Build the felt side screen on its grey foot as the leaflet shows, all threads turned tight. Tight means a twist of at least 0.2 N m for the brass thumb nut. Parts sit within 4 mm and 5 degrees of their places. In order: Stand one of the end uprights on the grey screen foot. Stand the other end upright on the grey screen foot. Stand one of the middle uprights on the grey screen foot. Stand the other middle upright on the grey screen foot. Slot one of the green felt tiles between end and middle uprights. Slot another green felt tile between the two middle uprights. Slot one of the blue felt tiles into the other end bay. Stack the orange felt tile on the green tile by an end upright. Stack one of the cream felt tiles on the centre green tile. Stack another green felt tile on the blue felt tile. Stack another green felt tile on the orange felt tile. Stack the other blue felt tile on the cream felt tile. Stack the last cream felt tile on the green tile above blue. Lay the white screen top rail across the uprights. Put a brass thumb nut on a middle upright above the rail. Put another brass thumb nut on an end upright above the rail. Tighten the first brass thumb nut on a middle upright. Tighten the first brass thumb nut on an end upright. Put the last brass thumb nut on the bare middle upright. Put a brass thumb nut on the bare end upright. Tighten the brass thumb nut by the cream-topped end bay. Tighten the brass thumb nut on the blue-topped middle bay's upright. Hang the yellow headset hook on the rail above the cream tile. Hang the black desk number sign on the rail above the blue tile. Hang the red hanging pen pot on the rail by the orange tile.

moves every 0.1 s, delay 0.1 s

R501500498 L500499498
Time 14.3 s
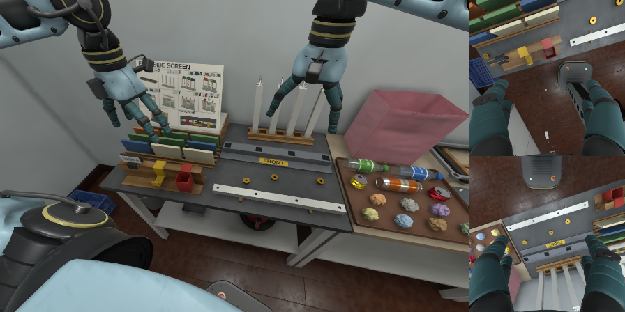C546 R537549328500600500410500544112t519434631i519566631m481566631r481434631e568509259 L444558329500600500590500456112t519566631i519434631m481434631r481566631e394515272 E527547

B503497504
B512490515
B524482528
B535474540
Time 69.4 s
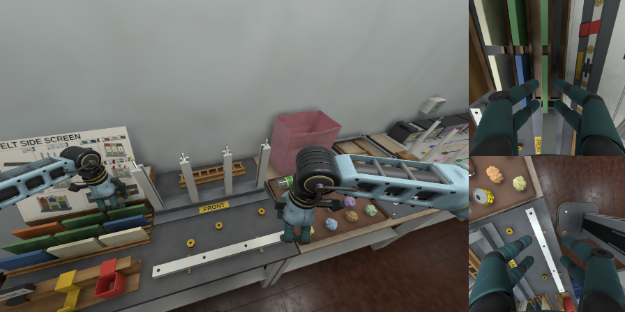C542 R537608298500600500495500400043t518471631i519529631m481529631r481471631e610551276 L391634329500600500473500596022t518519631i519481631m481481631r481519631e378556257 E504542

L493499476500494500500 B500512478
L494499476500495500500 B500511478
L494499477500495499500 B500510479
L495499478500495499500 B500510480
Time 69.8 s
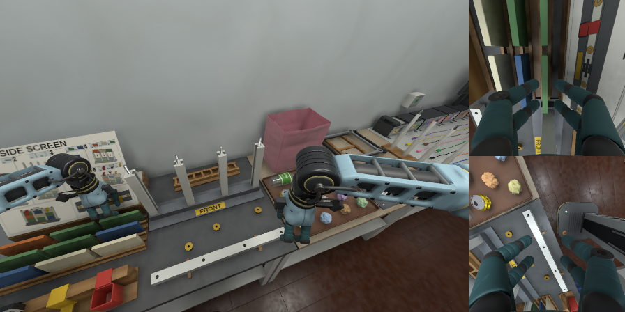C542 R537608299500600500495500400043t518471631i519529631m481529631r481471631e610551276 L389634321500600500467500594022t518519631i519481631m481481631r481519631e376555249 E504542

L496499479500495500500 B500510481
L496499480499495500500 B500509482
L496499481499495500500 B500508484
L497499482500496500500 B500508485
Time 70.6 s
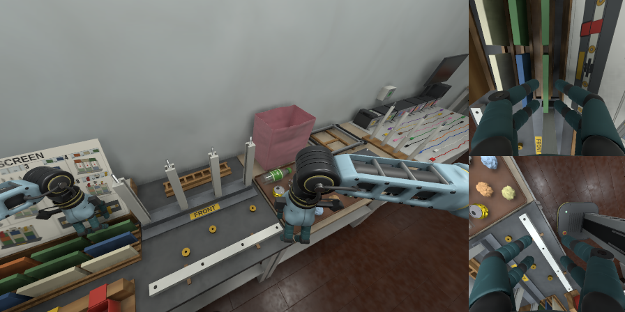C542 R537608299500600500495500400043t518471631i519529631m481529631r481471631e610551277 L386634310500600500458500591022t518519631i519481631m481481631r481519631e375554238 E504542

L500499491500498500500 B500504492
L499499492 B499503494
L500499494500498500500 B499502496
L501499495
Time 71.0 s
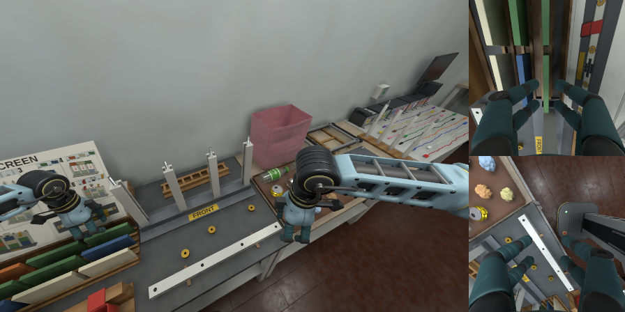C542 R537608299500600500495500400043t518471631i519529631m481529631r481471631e610551276 L386634308500600500456500590022t518519631i519481631m481481631r481519631e375553236 E504542

B501501499
hold
hold
hold
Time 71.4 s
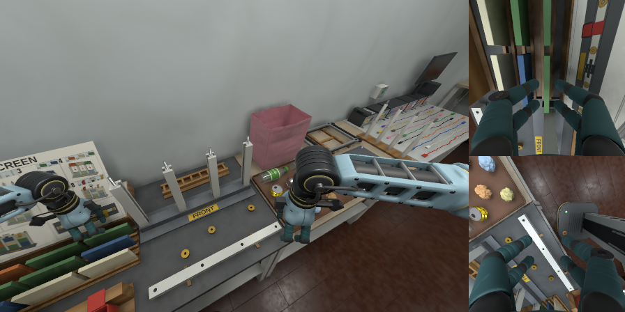C542 R537608299500600500495500400043t518471631i519529631m481529631r481471631e610551276 L386634307500600500455500589022t518519631i519481631m481481631r481519631e374553236 E504542

hold
hold
hold
hold
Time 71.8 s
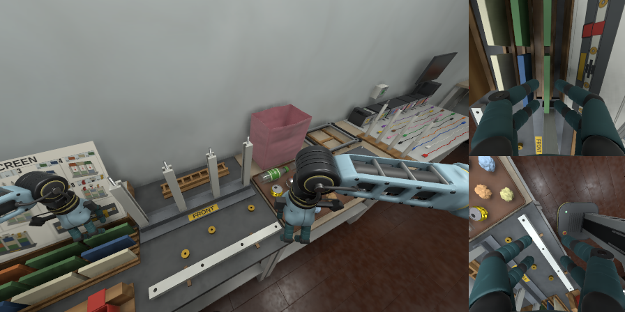C542 R537608299500600500495500400043t518471631i519529631m481529631r481471631e610551277 L386634307500600500455500589022t518519631i519481631m481481631r481519631e374553236 E504542

E504501
E523506
E554515
E586523
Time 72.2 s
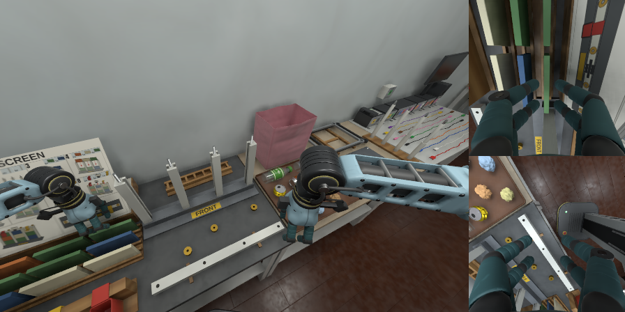C543 R543607296500600500487500401043t518471631i519529631m481529631r481471631e614550267 L393633317500600500463500593022t518519631i519481631m481481631r481519631e376552247 E509544

E606529
E609529
E592525
E560516
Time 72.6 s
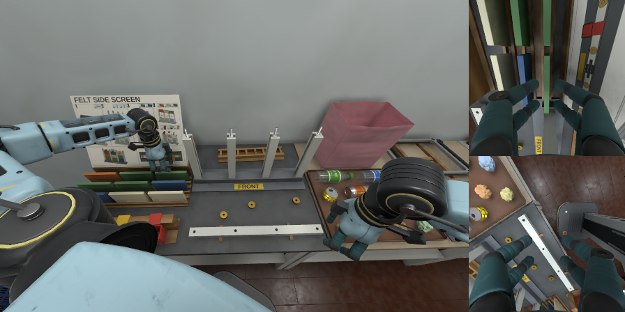C550 R568605273500600500445500416043t518471631i519529631m481529631r481471631e620548217 L442631357500600500507500600022t518519631i519481631m481481631r481519631e396550301 E534551

hold
hold
hold
hold
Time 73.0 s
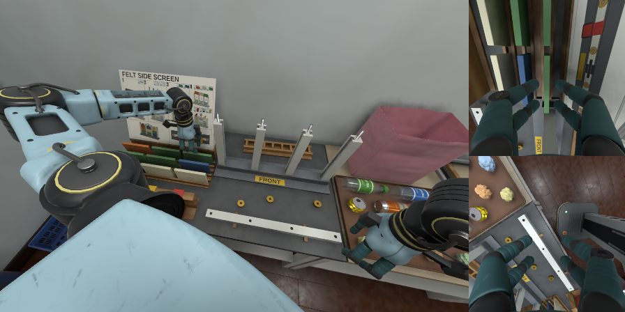C552 R572604266500600500437500423043t518471631i519529631m481529631r481471631e618547205 L456630363500600500517500599022t518519631i519481631m481481631r481519631e404549312 E541552

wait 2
L499503499
L498508499
L497515499
L497521498
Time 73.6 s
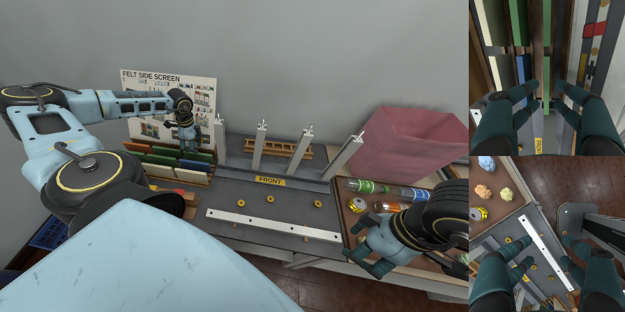C552 R572604266500600500437500423043t518471631i519529631m481529631r481471631e618547205 L455633363500600500517500599022t518519631i519481631m481481631r481519631e405549313 E541552

L498523498t500497499i500505499m500505499r500495499
L499522499t500496500i500504500m500504500r500496500
L499518499t500496500i500504500m500504500
L499514499t500497501i500503501m500504501r500497501
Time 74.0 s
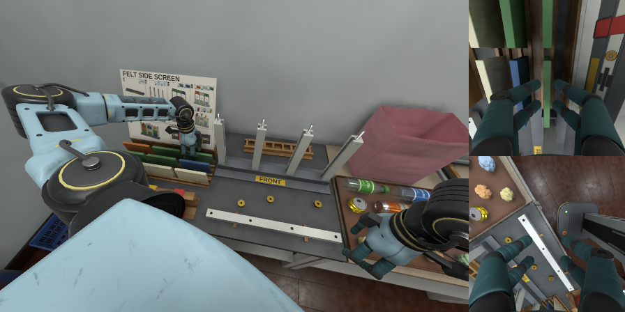C552 R572604266500600500437500423043t518471631i519529631m481529631r481471631e618547205 L455640363500600500517500599015t518516631i519484631m481484631r481516630e406550315 E541552

L500508498t500496501i500504501m500504501r500497501
L500504498t500496500i500504500m500504500r500496500
Lt500498499i500503499m500503499
Lt500495498i500507497m500508497r500493497
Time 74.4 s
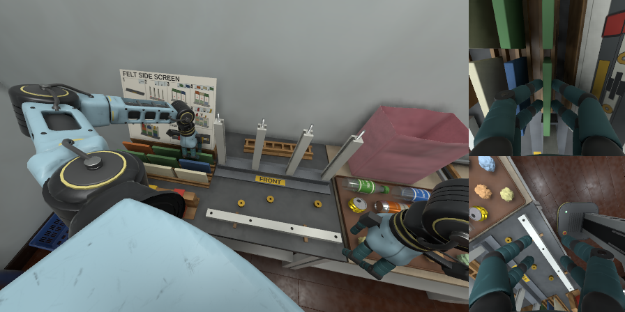C552 R572604266500600500437500423043t518471631i519529631m481529631r481471631e618547205 L455643363500600500517500599009t518513631i519487631m481488631r481513631e407551315 E541552

Lt500493497i500512495m500512495r500488495
L500499499t500492497i500512495m500513495r500487495
L500496499m500511495r500488495
L500489499
L500478499
L500464499
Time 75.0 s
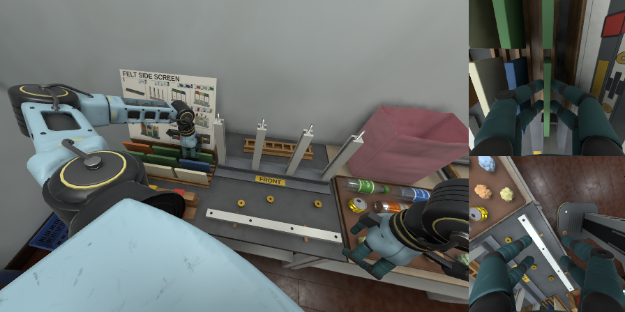C552 R572604266500600500437500423043t518471631i519529631m481529631r481471631e618547205 L455641363500600500517500599005t518511630i519490630m481490630r481511630e406550314 E541552

L500451498
L501441498
L502436496
L504434492
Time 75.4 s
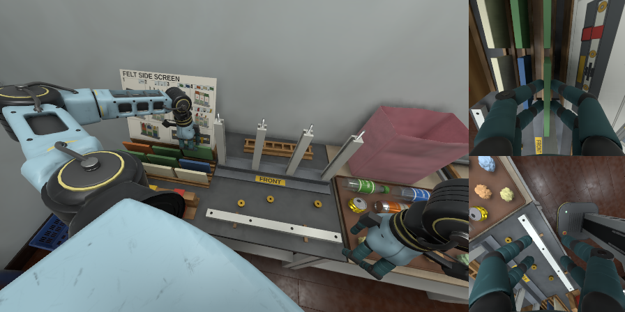C552 R572604266500600500437500423043t518471631i519529631m481529631r481471631e618547205 L455625363500600500517499599005t518511630i519490630m481490630r481511630e403548310 E541552

L507434488e494500493
L510435483
L514436479
L517438477
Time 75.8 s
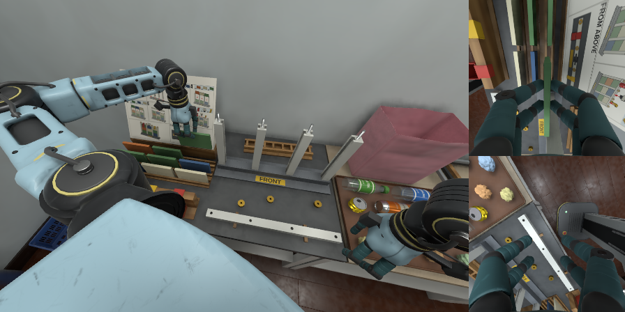C552 R572604266500600500437500423043t518471631i519529631m481529631r481471631e618547205 L458603359500600501517499599005t518511630i519490630m481490630r481511630e401547307 E541552

L524441477
L533446478
L543454480
L552463483
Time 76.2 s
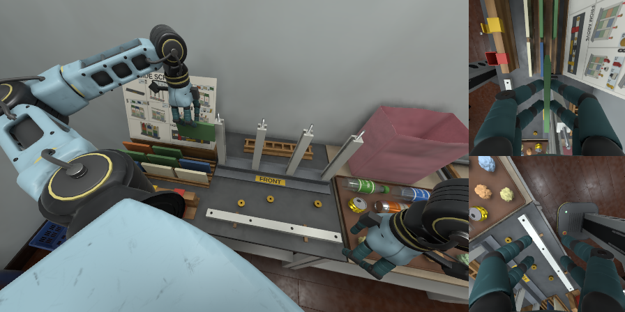C552 R572604266500600500437500423043t518471631i519529631m481529631r481471631e618547205 L466585353500600501517499599005t518511630i519490630m481490630r481511630e405547313 E541552

L559471485
L562477486
L560481490e548493536
L553486496
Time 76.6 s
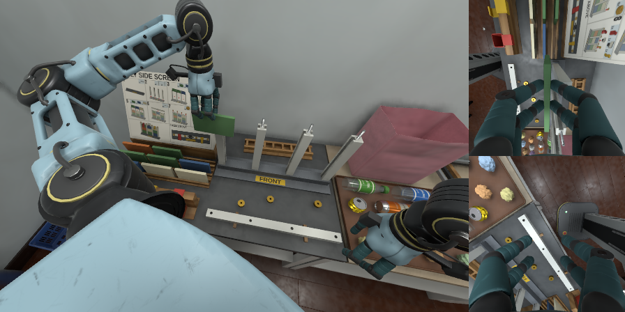C552 R572604266500600500437500423043t518471631i519529631m481529631r481471631e618547205 L485575348500600500517500599005t518511630i519490630m481490630r481511630e419545326 E541552

L542490506
L530494515
L519497520
L510499520
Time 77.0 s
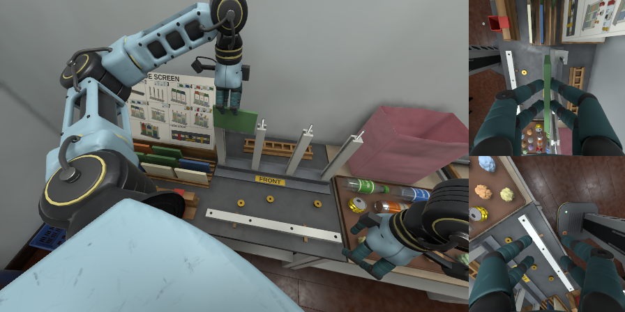C552 R572604266500600500437500423043t518471631i519529631m481529631r481471631e618547205 L498572351500600500517500599005t518511630i519490630m481490630r481511630e430544333 E541552

L505501515
hold
L500501503
L500501500
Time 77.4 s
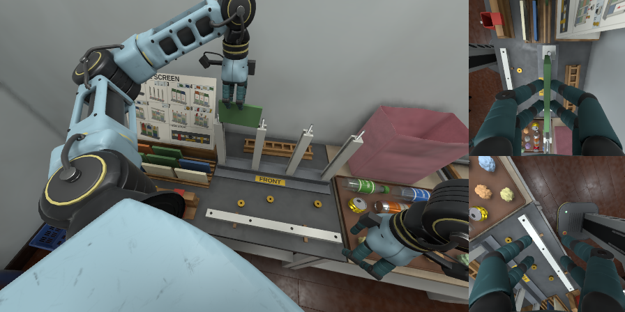C552 R572604266500600500437500423043t518471631i519529631m481529631r481471631e618547205 L500572356500600500517500598005t518511630i519490630m481490630r481511630e432544333 E541552

hold
hold
hold
L499499499499500496500
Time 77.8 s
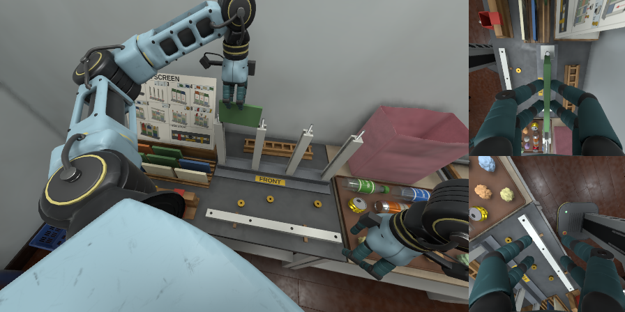C552 R572604266500600500437500423043t518471631i519529631m481529631r481471631e618547205 L500573356500600500517500599005t518511630i519490630m481490630r481511630e432544334 E541552

L498499499499500492500
hold
L498499499499500496500
L500502499
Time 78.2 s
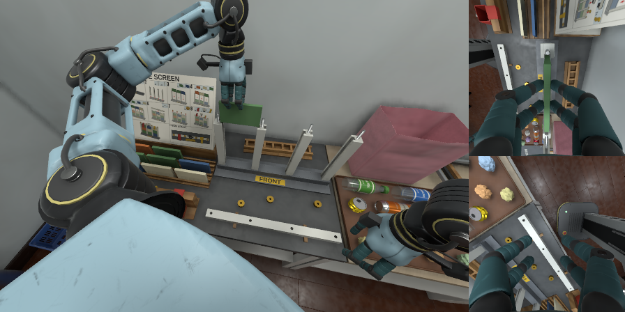C552 R572604266500600500437500423043t518471631i519529631m481529631r481471631e618547205 L500573356507600499517500598005t518511630i519490630m481490630r481511630e429545332 E541552

L500506499
L500510499
L500511499
L500508499
